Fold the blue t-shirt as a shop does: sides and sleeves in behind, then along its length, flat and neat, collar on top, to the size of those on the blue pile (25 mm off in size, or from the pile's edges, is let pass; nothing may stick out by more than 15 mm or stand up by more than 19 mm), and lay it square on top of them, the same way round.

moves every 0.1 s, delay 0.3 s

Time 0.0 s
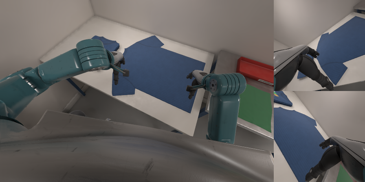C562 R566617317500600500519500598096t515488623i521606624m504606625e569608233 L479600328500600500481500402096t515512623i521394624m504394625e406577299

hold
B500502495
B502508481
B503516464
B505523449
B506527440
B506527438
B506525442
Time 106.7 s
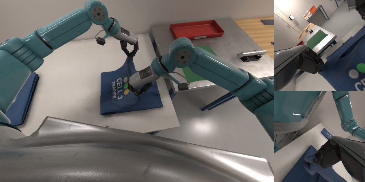C562 R501600301486599498402486485000t515531624i521546624m504546625e593571278 L494600354500600500401500484000t517458624i521445625m505448623e412560312

R518519503500500501500 L519519503500500503500e520503505
R518519502500500501500 L519519503e521502505
R518519502500500501500 L518519503500500502500
R517519502500500501500 L518519502499500502500
R517519503 L517519502500500502500
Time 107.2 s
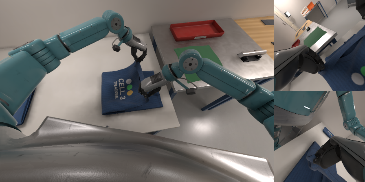C562 R511610302484599497403484485000t515531624i521546624m504546625e600574270 L504610355495600499401495484000t517458624i521445625m505449623e423562314

R516519503500500501500 L517518503500500502500
R516519502 L517518503500500502500
R515518502500500501500 L516518502500500502500
R515517502 L515517502500500502500
R513516502 L514516502
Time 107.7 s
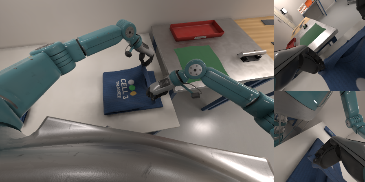C562 R520621303482598497403482484000t515531624i521546624m504546625e604577264 L513620357491600498402491485000t517458624i521445625m505449623e436565315

R513515502500500501500 L513515502500500501500
R512514502 L512515502500500502500
R511513501 L512513501
R510513501 L511512501
R508511501 L509511502500500501500
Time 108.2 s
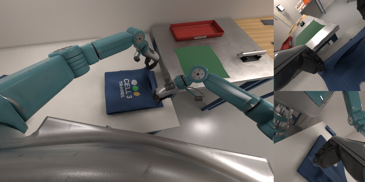C562 R527629304480598497403480485000t515531624i521546624m504546625e605579260 L520629357488599498402488485000t517458624i521445625m505449623e447567313

R507509501500500501500 L507509502
hold
L501501500
R500500500 L500500500
hold
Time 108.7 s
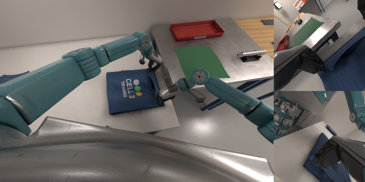C562 R531634305479598497403479485000t515531624i521546624m504546625e605580258 L524634358487599497402486485000t517458624i521445625m505449623e455567312

hold
R501500500500500499500t505535484i497480488m501490493 L501500500t503470483i499522489m499506496
R502500501500500498500t502519493i499497497m500505498 L502501501501500499500t501488493i500507496m499494500
R502500501500500498500t501494499i500522502m500525502 L503501501t499516500i501485500m499481502
R502501500500500498500t500481501i500532502m500532501 L503500500500500499500t499530501i501476500m500471502
R503500500500500498500t500474501i500529500m500528499 L503500500500500498500t498534502i500472501m500476502
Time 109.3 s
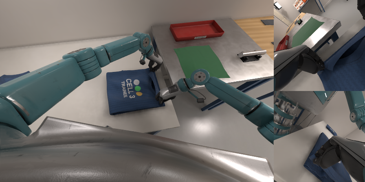C562 R531634305481598497403480485001t515532624i521547624m504548625e606580258 L525634358487599498402487485000t516458623i520444625m504448623e456567311

R503500500500500498500t500483501i500519499m500516498 L503500500t499520501i500485500
R502500501501500498500t500494500i500507499m500505499 L502501500500500499500t500507500
R502500501501500498500 L503500501500500499500
R503500501500500498500 L503500501500500498500t500499500
R503501500500500498500e502495503 L503500501
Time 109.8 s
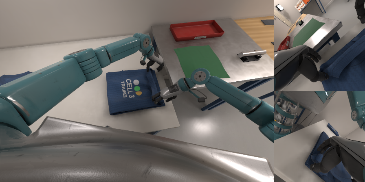C562 R533634305484599498403484485055t515512624i521581625m504582625e606579258 L526634358489599498402489485055t515489624i521418625m504419625e456568311

R503501500500500497500e503495503 L502501500501500499500
R503500501 L502501500501500499500
R502500501501500498500 L502501501500500498500
R502500501501500498500 L503500501
R503500500500500498500 L503501500500500499500
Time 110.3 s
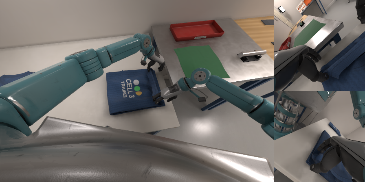C562 R534635305488599498402488484055t515512624i521581625m504581625e607577259 L528634358492600499402492484054t515488624i521418625m504419625e457568311

R503500500500500498500 L503501500500500499500
R502501500500500498500 L502500500500500498500
R502501500500500498500 L503500500501500498500
R502500501501500498500 L503500501
R502500501501500498500 L503500501500500499500
